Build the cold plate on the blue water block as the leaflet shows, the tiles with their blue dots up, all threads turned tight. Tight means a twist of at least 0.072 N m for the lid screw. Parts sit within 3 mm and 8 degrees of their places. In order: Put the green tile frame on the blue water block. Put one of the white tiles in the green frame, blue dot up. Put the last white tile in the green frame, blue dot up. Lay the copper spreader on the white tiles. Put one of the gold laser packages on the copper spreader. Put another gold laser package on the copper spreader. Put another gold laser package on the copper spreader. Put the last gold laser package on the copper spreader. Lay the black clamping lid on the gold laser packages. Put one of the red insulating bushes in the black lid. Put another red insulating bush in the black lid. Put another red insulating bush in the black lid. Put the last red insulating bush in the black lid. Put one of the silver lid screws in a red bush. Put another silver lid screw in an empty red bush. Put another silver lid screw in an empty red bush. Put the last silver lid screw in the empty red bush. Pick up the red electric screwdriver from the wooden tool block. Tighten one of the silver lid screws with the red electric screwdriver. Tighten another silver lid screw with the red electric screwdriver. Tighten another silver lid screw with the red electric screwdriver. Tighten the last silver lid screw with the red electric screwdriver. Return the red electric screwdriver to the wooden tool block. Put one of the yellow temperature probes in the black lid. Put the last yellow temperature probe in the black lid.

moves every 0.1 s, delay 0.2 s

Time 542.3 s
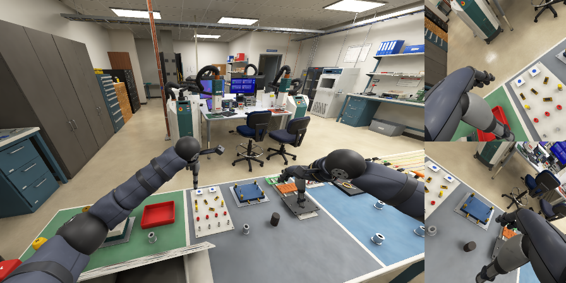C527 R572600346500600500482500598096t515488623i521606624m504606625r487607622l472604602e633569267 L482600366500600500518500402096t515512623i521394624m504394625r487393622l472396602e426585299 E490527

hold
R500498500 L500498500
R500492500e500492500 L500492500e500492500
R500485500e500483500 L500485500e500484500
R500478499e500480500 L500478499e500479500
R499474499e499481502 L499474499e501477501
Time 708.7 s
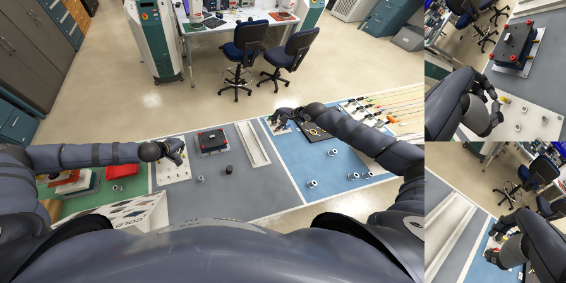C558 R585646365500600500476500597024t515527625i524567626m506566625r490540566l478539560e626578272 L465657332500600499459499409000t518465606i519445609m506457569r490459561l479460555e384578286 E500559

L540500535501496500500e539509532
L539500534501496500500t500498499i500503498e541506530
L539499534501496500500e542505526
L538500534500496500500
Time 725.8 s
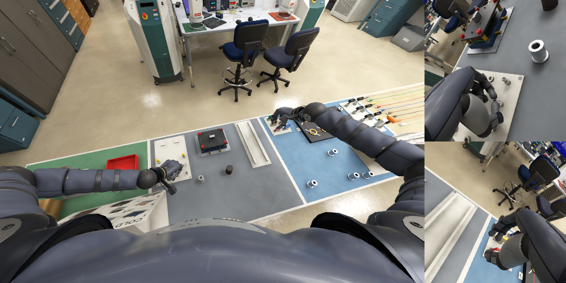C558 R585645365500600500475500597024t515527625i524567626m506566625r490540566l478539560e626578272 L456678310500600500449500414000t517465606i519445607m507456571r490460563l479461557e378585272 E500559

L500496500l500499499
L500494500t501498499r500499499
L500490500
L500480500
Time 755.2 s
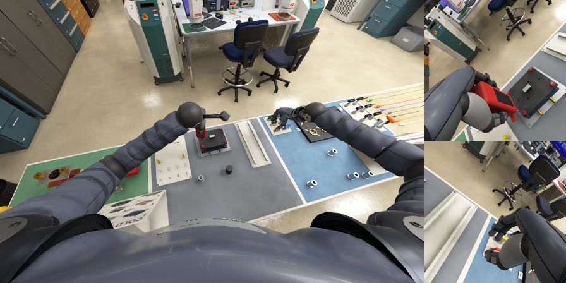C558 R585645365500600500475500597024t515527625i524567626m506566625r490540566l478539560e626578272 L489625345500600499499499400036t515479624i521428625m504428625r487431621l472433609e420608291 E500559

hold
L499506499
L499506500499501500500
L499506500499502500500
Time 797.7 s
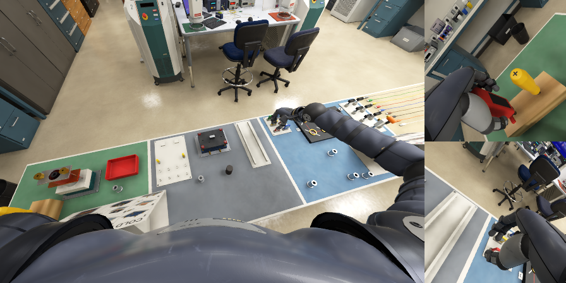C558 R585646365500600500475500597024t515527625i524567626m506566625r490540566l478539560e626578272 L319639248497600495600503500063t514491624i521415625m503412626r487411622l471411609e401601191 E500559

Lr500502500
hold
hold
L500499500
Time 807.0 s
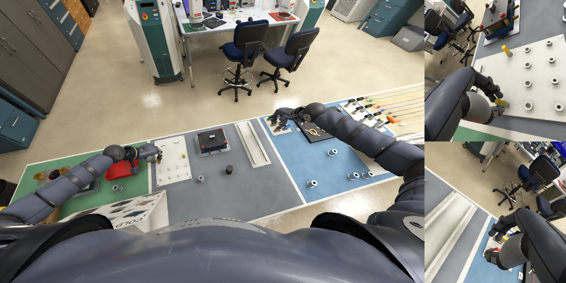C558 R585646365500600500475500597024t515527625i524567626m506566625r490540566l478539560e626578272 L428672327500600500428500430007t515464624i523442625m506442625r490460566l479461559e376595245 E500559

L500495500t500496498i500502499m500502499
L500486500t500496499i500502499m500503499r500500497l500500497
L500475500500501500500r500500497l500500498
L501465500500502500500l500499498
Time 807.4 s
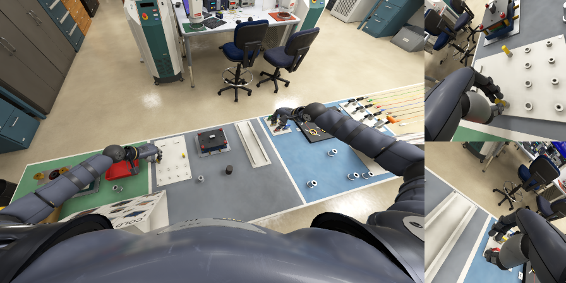C558 R585646365500600500475500597024t515527625i524567626m506566625r490540566l478539560e626578272 L428670327500600500428500430005t516463624i524443625m506442625r490460563l479461557e375594245 E500559

L508461504500505500500r500499498l500499498
L520462510500507500500
L531472516500509500500
L540486520500510499500
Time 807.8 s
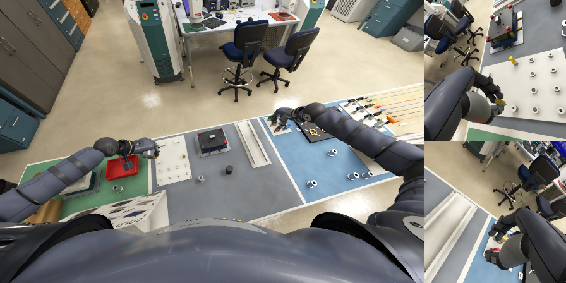C558 R585646365500600500475500597024t515527625i524567626m506566625r490540566l478539560e626578272 L430655328499600500425500434005t516463624i524444625m506443625r490460561l478460555e373589249 E500559

L545495522500510499500t500496499r500499499l500500499
L546499523500510500500
L546500522500511500500
L546499522500511500500t500495499
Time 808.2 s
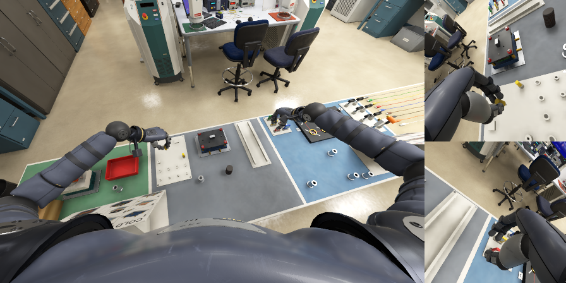C558 R585646365500600500475500597024t515527625i524567626m506566625r490540566l478539560e626578272 L448649337500600500416500446005t516463624i524443625m506443625r490459560l478460554e383599263 E500559

L546499522500511500500i499502500m500503499r499500499
L546500522501511500500t500494498m500504498l500499499
L545500522501511500500i499503499r500499498
L544499521500510500500t500494498
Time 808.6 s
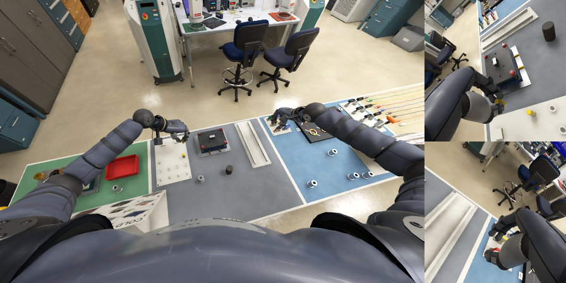C558 R585646365500600500475500597024t515527625i524567626m506566625r490540566l478539560e626578272 L468649347500600500408500461005t516463624i524443625m507442625r490458559l478460554e399605279 E500559

L542499520500509500500
L539499518501508500500
L535500517501507499500
L531501515500507499500
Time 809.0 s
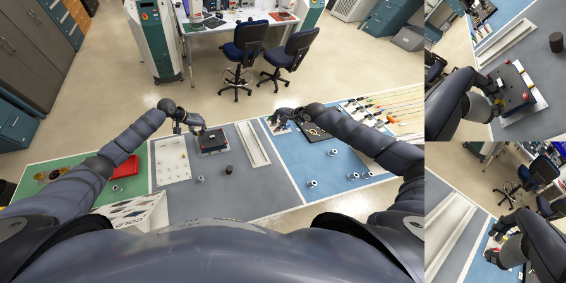C558 R585646365500600500475500597024t515527625i524567626m506566625r490540566l478539560e626578272 L487649356500600500403499475005t516463624i523444625m507443625r490457558l478459553e416605292 E500559

L527503513500506500500
L524507511501504500500
L518511509501503500500
L511514506
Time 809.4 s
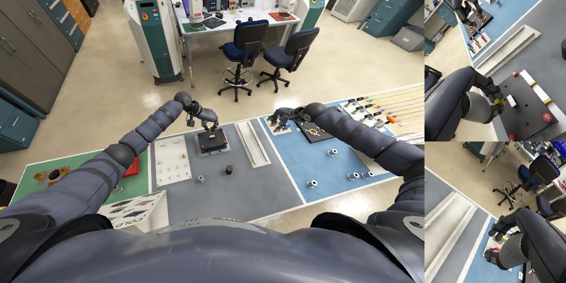C558 R585646365500600500475500597024t515527625i524567626m506566625r490540566l478539560e626578272 L501650362500600499401500485005t516463624i523444625m507443625r490457558l478459553e430602300 E500559

L505514503t500495499i500502500
L501513500t500496499m499503499r500500501
L500509499r500501501
Ll501501501
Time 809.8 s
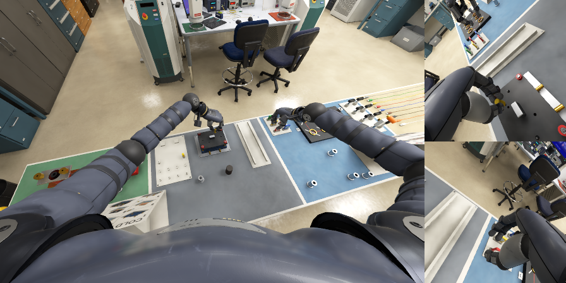C558 R585646365500600500475500597024t515527625i524567626m506566625r490540566l478539560e626578272 L505656364500600500401500487005t516463624i523444625m507443625r490457558l478459553e435603300 E500559

L500500500m500503499r500501501
hold
hold
Lt499496499i500501500l500500501
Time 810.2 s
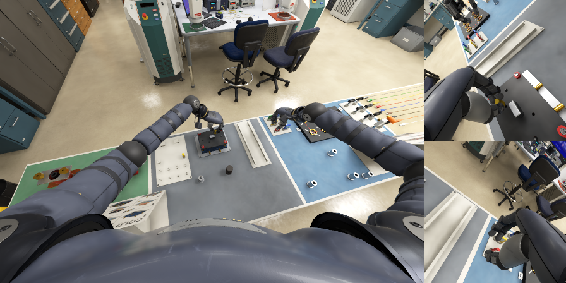C558 R585646365500600500475500597024t515527625i524567626m506566625r490540566l478539560e626578272 L505658364500600500401500487005t516463624i524444625m506443625r490459559l479460554e435603300 E500559

Lr500500501
L499502501i500501499
L499504503
L500504502
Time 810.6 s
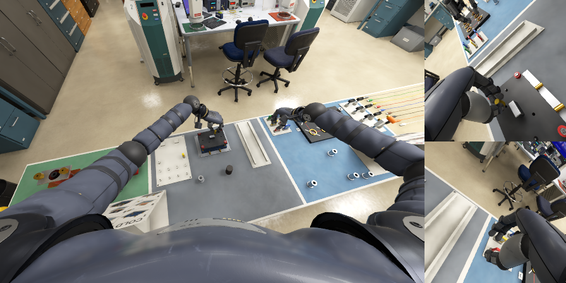C558 R585646365500600500475500597024t515527625i524567626m506566625r490540566l478539560e626578272 L505658364500600500401500487005t515463624i524444626m506443625r490459560l478460554e436603300 E500559

L500503501
L499504500
L499504500t500495498i499502500
L500506499t500494498r499500499l500500499
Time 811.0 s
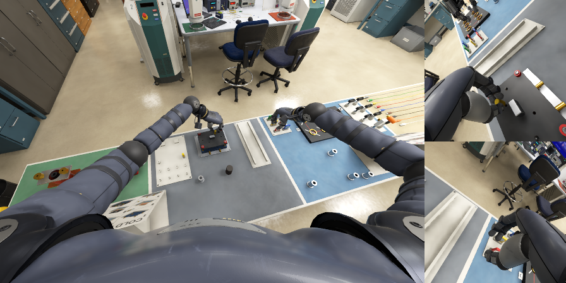C558 R585646365500600500475500597024t515527625i524567626m506566625r490540566l478539560e626578272 L505660365500600500401500487005t515463624i524444625m506443625r490459560l478460555e436603300 E500559

L500506499m500503499
Lt500494498i499503499r500499498l500499498
Lr500499498
hold
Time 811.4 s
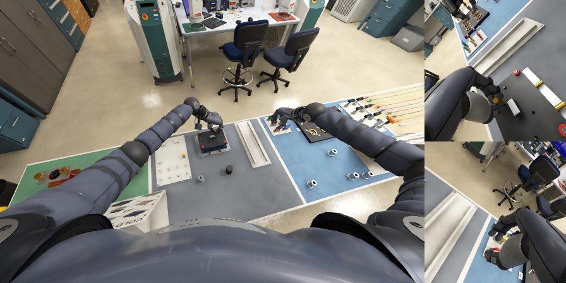C558 R585646365500600500475500597024t515527625i524567626m506566625r490540566l478539560e626578272 L505661365500600500401500487004t515462624i524443626m506444625r490459559l478460554e437603300 E500559

hold
L499499500
L499495500
L500492500t501495499
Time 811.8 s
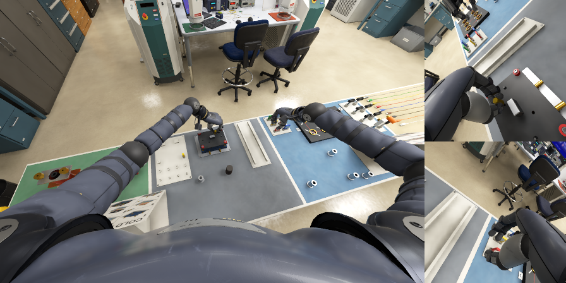C558 R585646365500600500475500597024t515527625i524567626m506566625r490540566l478539560e626578272 L505661365500600500401500487004t515462624i523443626m506444625r490458558l478459553e437603300 E500559

L500491500t501496499i500503499m500502499
Lr500500501l501501501
L500498500
Lt500496499
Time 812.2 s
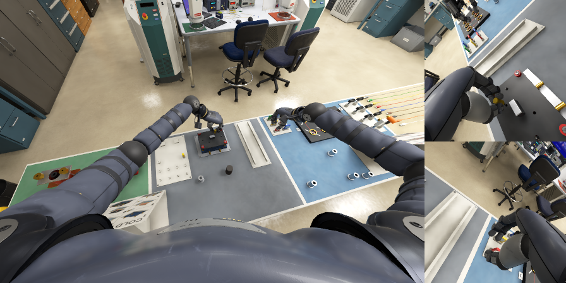C558 R585646365500600500475500597024t515527625i524567626m506566625r490540566l478539560e626578272 L505658365500600500401500487004t515463624i524443626m506443625r490458558l478459553e436603300 E500559

hold
hold
L499503499
L498506499r500501501l500500501
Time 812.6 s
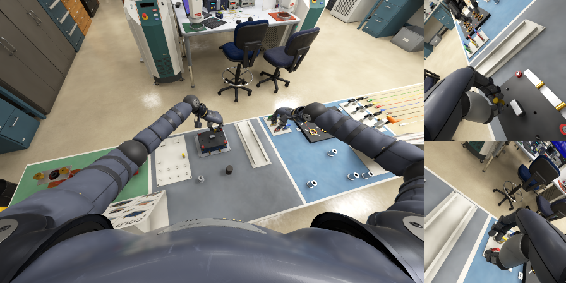C558 R585646365500600500475500597024t515527625i524567626m506566625r490540566l478539560e626578272 L505658365500600500401500487004t515463624i524444625m506444625r490458559l479460553e436603300 E500559

L498506500i499502499
L499504501
L500504500m500501500r500500501
L500504500i499503499
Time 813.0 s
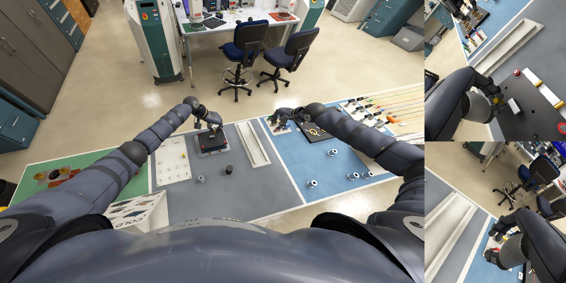C558 R585646365500600500475500597024t515527625i524567626m506566625r490540566l478539560e626578272 L504660365500600500401500487004t515463624i524443625m506444625r490459560l478460554e436603300 E500559

L500504500
L500504500t501496499m500502499
Lr500500499
hold
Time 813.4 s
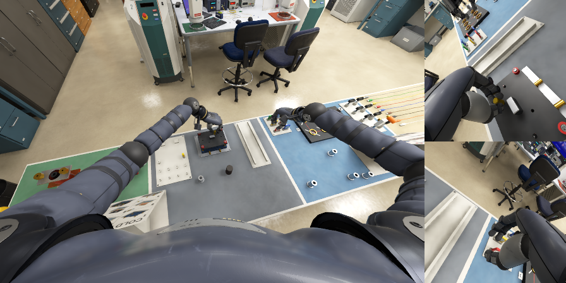C558 R585646365500600500475500597024t515527625i524567626m506566625r490540566l478539560e626578272 L504662365500600500401500487005t515463624i524443625m506443625r490459560l478460554e437603300 E500559

hold
Lt500498500i500502500m500501500
L500499499t499500500i500501500m500500501r500500501
L500498500t500501500i500498500m500498500
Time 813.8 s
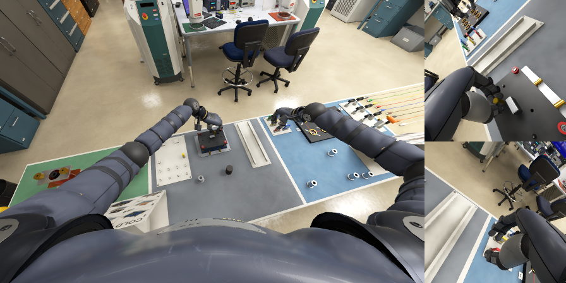C558 R585646365500600500475500597024t515527625i524567626m506566625r490540566l478539560e626578272 L504662365500600500401500487005t515463624i524443625m506443625r490459560l478460554e437603300 E500559

L499497500t500503500i500497500m500497500
L499489500t500504500i500496500m500496500
L497483498m500497500
L486488490500501500500r500500502l500500502
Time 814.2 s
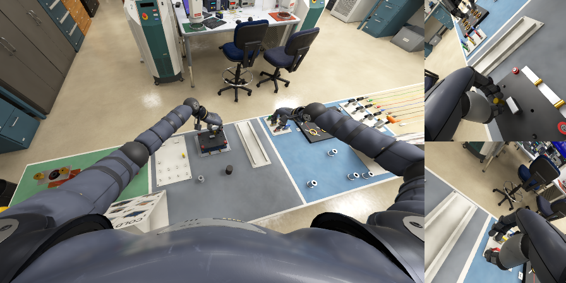C558 R585646365500600500475500597024t515527625i524567626m506566625r490540566l478539560e626578272 L504661365500600500401500487009t515465625i524441626m506441625r490459560l478460554e436603300 E500559

L473497481i500499500l501501503
L463502476
L459503473499501500500t500501500r500500502l501501503
L459503472499502500500r500500502l500500502
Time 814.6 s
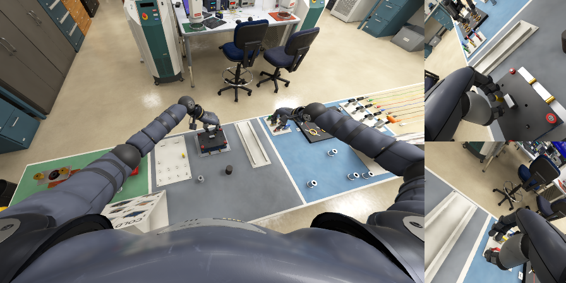C558 R585646365500600500475500597024t515527625i524567626m506566625r490540566l478539560e626578272 L496657360500600501401500488014t515467625i524439626m506439625r490459562l479460557e423606294 E500559

L461503473500502500500l500500502
L463503475500502500500r500500502
L465503476499502500500
L468503479r500501501
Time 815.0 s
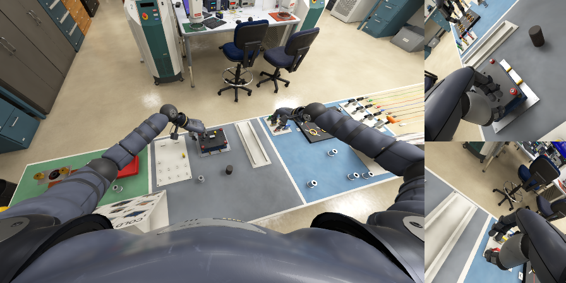C558 R585646365500600500475500597024t515527625i524567626m506566625r490540566l478539560e626578272 L479658348500600501400500490015t515468625i524438626m506439625r490459564l479461559e407608283 E500559

L472504482499501500500r500501501
L477506485
L482509487500501500500
L489511492
